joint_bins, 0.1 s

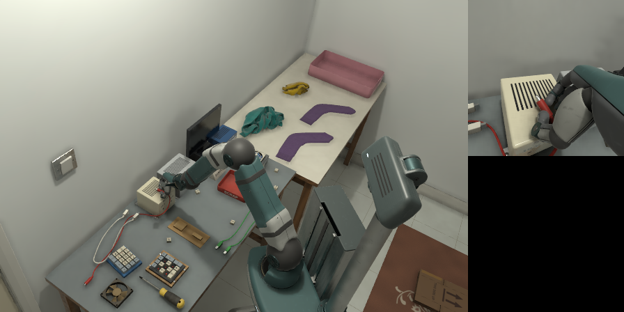R joints 59 39 111 -13 39, 399 -501 95, 43 1 -90, 2 -100 0, 4, tips 18 32 105, 19 58 106, 7 44 71. Torso joints 617. Base. Camera 492 653 1388, -24 -70 -68, -97 23 10

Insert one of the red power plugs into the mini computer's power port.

128 128 124 137 111 12 128 129 128 128 126 127 128 128 126 128 128 128 128
